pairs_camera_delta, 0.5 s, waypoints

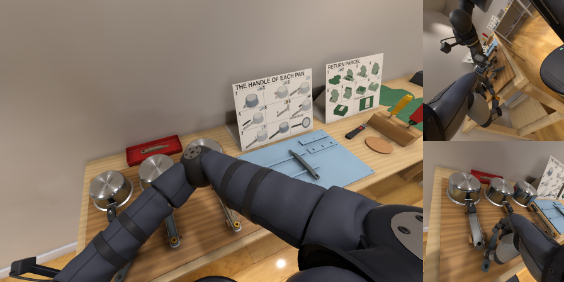R -252 298 479, -20 65 74, 31 -67 67, 30, tips 15 16 125, 15 78 126, 6 43 74, -10 40 66, -21 39 60. L -435 376 394, 16 35 92, -88 47 -3, 5, tips 20 -32 107, 21 -59 108, 7 -45 63, -10 -42 56, -22 -42 50. Base. Head -23 46. Camera 1402, 0 -70 -72

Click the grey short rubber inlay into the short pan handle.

R: position x=-5 y=+14 z=+13 rotation rx=+0.4 ry=-1.0 rz=+0.2 thumb thumb_x=+0 thumb_y=+0 thumb_z=+0 index index_x=+0 index_y=+0 index_z=+0 middle middle_x=+0 middle_y=+0 middle_z=+0 ring ring_x=+0 ring_y=+0 ring_z=+0 little little_x=+1 little_y=+0 little_z=+1 | L: position x=+0 y=+0 z=+0 grip=-5 thumb thumb_x=+0 thumb_y=-12 thumb_z=-6 index index_x=+0 index_y=+11 index_z=-7 middle middle_x=+0 middle_y=+0 middle_z=+0 ring ring_x=+0 ring_y=+0 ring_z=+0 little little_x=+0 little_y=+0 little_z=+0 | base forward=+0 left=+0 turn_left=+0.0 | head pan=-0.1 tilt=+0.0
